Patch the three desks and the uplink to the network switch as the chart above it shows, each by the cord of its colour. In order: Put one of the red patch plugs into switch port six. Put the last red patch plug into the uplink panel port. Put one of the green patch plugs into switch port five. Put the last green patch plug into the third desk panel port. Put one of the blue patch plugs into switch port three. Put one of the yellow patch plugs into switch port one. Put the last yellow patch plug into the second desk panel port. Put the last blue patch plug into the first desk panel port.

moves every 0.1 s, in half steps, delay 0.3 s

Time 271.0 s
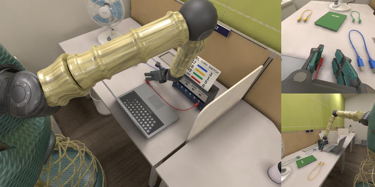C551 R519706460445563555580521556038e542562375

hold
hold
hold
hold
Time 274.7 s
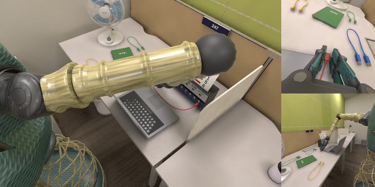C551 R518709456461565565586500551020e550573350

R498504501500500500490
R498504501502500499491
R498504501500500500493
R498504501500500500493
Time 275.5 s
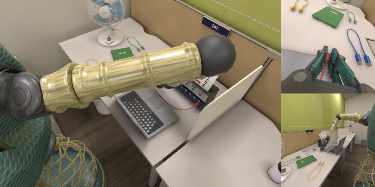C551 R518709456460564566586500551013e550574350

R495444496490506511500
R491412493482512520500
R490398487474518527500
R492394482469528530500e425352561
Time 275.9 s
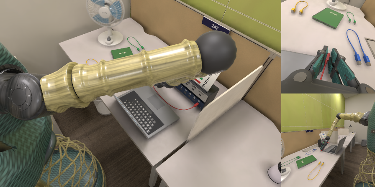C551 R518706456460564565586504550013e550571350

R491400477464536533500e422368544
R497410467463544531500e418380535
R508420458464552526500e412384532
R521436446466558518500e417396512
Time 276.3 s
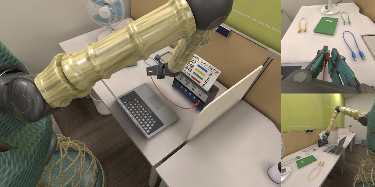C551 R518686452457568560590529531013e538543361

R533450434468562509500
R537464429476560498500
R539472428480556491500e449440465
R536484435485546486500e461456474
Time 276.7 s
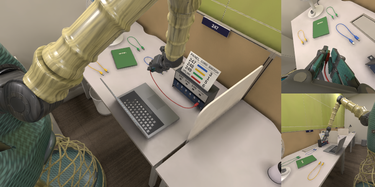C551 R520670442468576556587547486013e520518365

R532494448489534486500e481474467
R527500456494528485500e476480503
R531504451497524483500e445474579
R534506452497524479500
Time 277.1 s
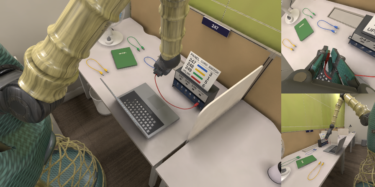C551 R528665428495584553578537449013e510506358

R541512448498524473500
R550516435501526467500
R564522427505526462500e478560643
R577532426508524458500e512586621
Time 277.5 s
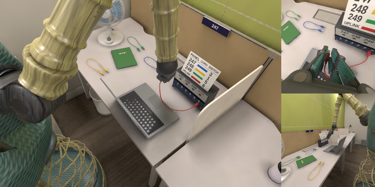C551 R536666418515585551571526435013e500501370

R580540431508520458500e541604592
R582544438509516460500e564616564
R576544452507510465500e563616555
R565542468506506475500e538614568
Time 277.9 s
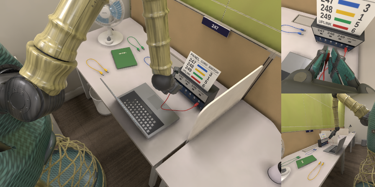C551 R552673401549572548563508423013e498517403

R546532487505504485500e512592567
R518516499e500550539
Re498514513
hold
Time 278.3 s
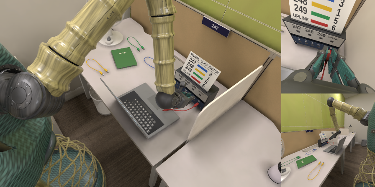C551 R566681394564560548560501420013e506535412

hold
hold
hold
R498498501
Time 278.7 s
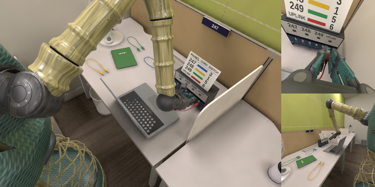C551 R567682394565559548559500420013e506541417

hold
R499500503
hold
hold
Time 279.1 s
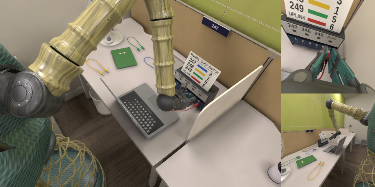C551 R567682394565559548559500420013e506541417

hold
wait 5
R509498507
R521500516
R529502522499500498500
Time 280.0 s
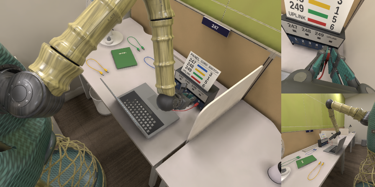C551 R567682394565559548559500420013e506542417

R532502523e498500504
R528500520e500500500
R520498514e501496497
R516498511
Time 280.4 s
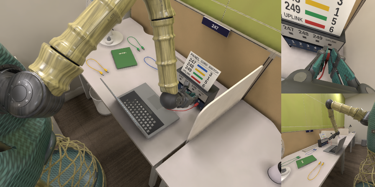C551 R572683398565559548560500420013e506542418

R512498509
R509498507
R506498506
hold
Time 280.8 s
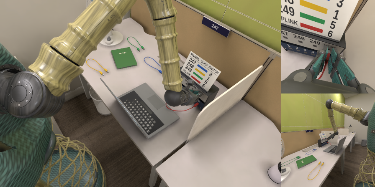C551 R576683401565559548559500420013e506542418

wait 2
R505498504501500497500
R506500506502500496500
R505500504506500490500
R501500502511500484500e504538523
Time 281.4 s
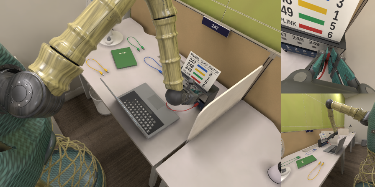C551 R577683401565559548559500420013e506542418

R500500500515500482500e497560541
R498500501515500482500
R498498501510500485500
hold
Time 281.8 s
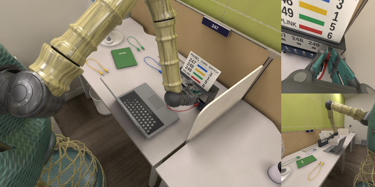C551 R578683402568553550559499419013e507546420

R504498502500500500500
R505498504498500501500
R509498507
R513500511
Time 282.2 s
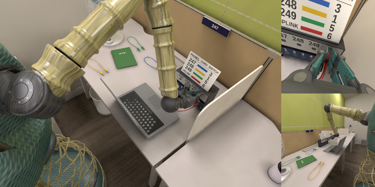C551 R577683402573544553559500419013e507553424

R517500513
R518500515502500496500
R517500513
hold
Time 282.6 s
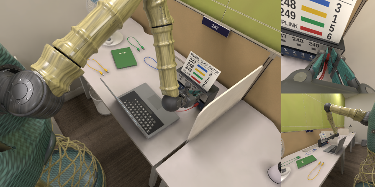C551 R578683402572546553559500419013e506553424

hold
R510500508
R506500506502500496500
R501500502501500497500
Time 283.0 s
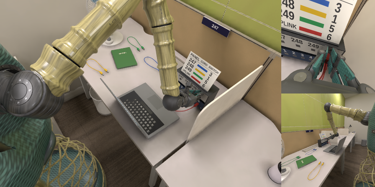C551 R579683402572546553559500419013e506553424

R497498499
R496498498500500500500
hold
R495498499
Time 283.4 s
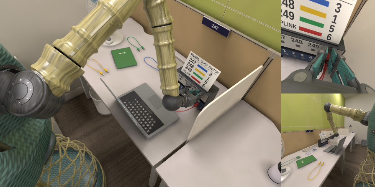C551 R579683402572545552559499419013e506553425

hold
hold
R497498499
hold
hold
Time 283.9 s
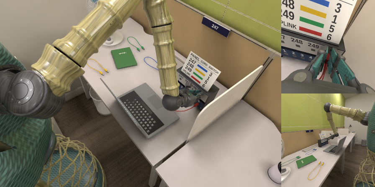C551 R578683402572545552559499419013e506553425

hold
R498498501
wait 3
R499498498500500500510
R499498498500500500509
hold
R498500501
hold
